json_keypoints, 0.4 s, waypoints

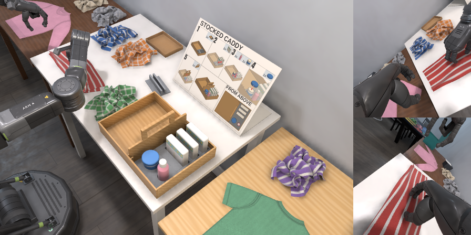R 548 131 873, 0 0 -100, 0 100 0, 45, tips 15 17 124, 24 77 125, 6 77 125, -10 41 66, -21 39 60. L 489 335 1003, 1 1 -100, -100 0 -1, 45, tips 15 -17 124, 23 -77 125, 6 -77 125, -10 -40 66, -22 -39 59. Base. Camera 200 -1038 1805, 41 51 -76, 78 -63 1
{"right": {"points": [548.2, 131.0, 993.5, 548.3, 98.8, 873.4, 548.3, 163.8, 873.5], "thumb": [14.9, 16.9, 124.2], "index": [23.6, 76.9, 125.5], "middle": [6.4, 76.9, 125.2], "ring": [-10.1, 40.7, 66.5], "little": [-20.9, 39.3, 59.5]}, "left": {"points": [488.5, 334.4, 1123.1, 456.7, 335.2, 1002.8, 521.9, 335.1, 1003.3], "thumb": [14.9, -16.8, 124.2], "index": [23.4, -77.0, 125.3], "middle": [6.3, -77.1, 125.0], "ring": [-9.7, -40.0, 66.1], "little": [-21.6, -39.2, 59.5]}, "base": [0.0, 0.0, 0.000]}

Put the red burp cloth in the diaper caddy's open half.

{"right": {"points": [548.2, 131.8, 985.2, 548.3, 99.7, 865.1, 548.3, 164.6, 865.3], "thumb": [15.0, 16.7, 124.2], "index": [23.6, 76.9, 125.4], "middle": [6.3, 77.1, 125.1], "ring": [-10.1, 40.7, 66.4], "little": [-20.6, 39.3, 59.7]}, "left": {"points": [488.6, 334.4, 1123.0, 457.0, 335.2, 1002.8, 521.9, 335.1, 1003.2], "thumb": [15.0, -16.6, 124.2], "index": [23.4, -77.1, 125.3], "middle": [6.3, -77.2, 124.9], "ring": [-9.8, -40.8, 65.8], "little": [-21.3, -39.2, 59.3]}}
